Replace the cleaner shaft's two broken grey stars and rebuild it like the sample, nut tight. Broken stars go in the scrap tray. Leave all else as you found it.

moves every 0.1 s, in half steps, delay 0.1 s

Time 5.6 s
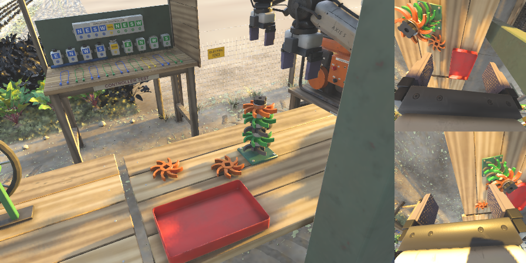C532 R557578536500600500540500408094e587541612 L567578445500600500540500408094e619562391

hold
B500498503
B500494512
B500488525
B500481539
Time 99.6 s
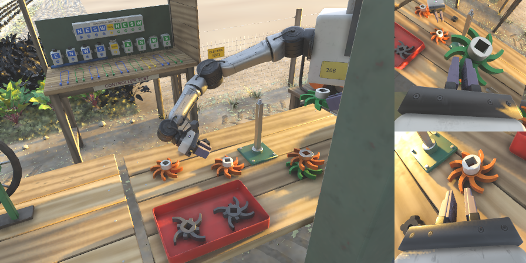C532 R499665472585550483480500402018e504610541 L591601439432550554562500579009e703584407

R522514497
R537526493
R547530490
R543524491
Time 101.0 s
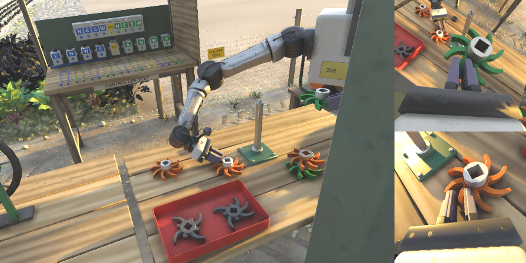C532 R510672470585550483480500402012e504612543 L591601439432550554562500579009e703584407

hold
R500492500
R500480500
R500460500
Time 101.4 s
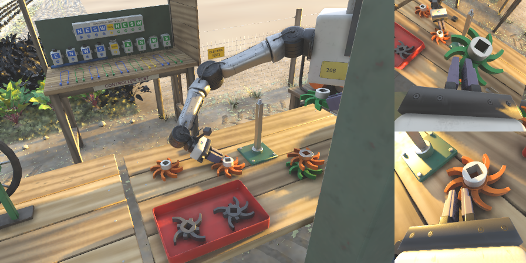C532 R510671470585550483480500402009e504612544 L591601439432550554562500579009e703584407

R500438500
R500422500
R500418502e489462524
R502420502500498498500e490460519
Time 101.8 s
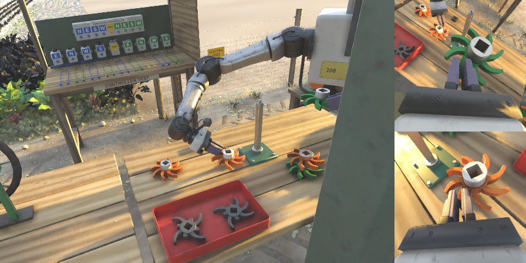C532 R511660470585550483480500402009e502607548 L591601439432550554562500579009e703584407

R504422503
R506420503500498500500
R507420505500498500500
R504420503
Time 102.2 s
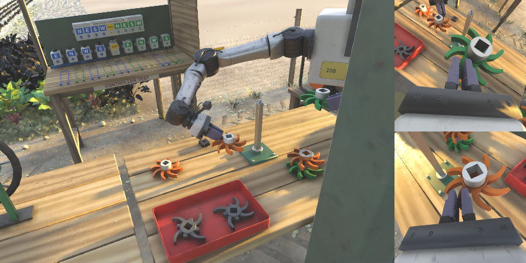C532 R512641471585551484481500402009e500598553 L591601439432550554562500579009e703584407

R504420503500498498500
R506420503500496498500
R507420505
R511422507500496500500
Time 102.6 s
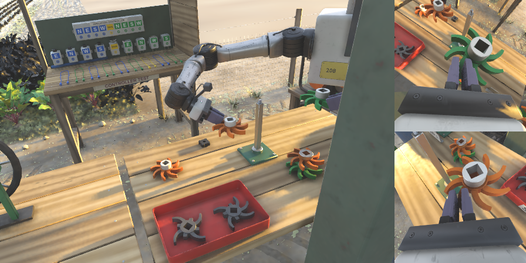C532 R513625472585550486483500401009e500593556 L591601439432550554562500579009e703584407

R515424510500494500500
R524428515500492500500e500476514
R533432522500490498500e500476518
R544446529500486498500e501482522
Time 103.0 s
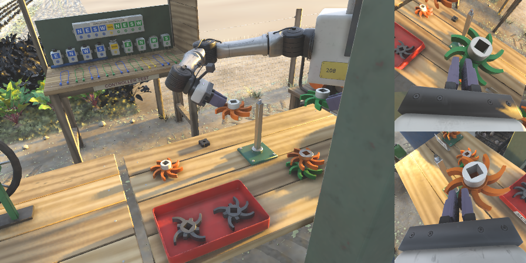C532 R516611474586551489486501401009e500590558 L591601439432550554562500579009e703584407

R555464536500482498500e501488522
R562480543500480500500
R566490544500478500500
R561504541500480498500
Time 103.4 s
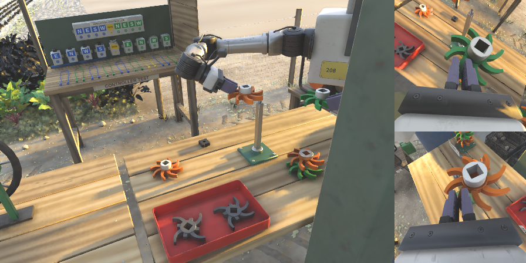C532 R527603481586550499498500400009e500587562 L591601439432550554562500579009e703584407

R553518536500482498500
R538526528500486498500
R520530514
R506526503
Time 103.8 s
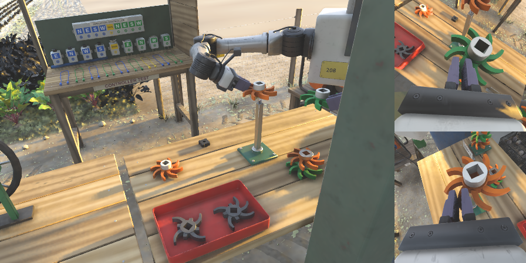C532 R538605489586550510511500401009e500587566 L591601439432550554562500579009e703584407

hold
hold
hold
R498510500
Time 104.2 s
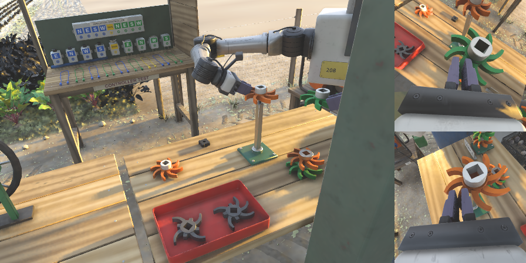C532 R539609489586550511512500401009e500588566 L591601439432550554562500579009e703584407

R498520498
R500528498
R500530498
R500532500
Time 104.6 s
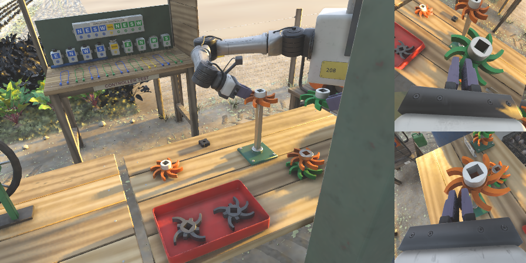C532 R539614489586550511512500401009e500590566 L591601439432550554562500579009e703584407

R500534500
R500534500
R500534500
R500532500
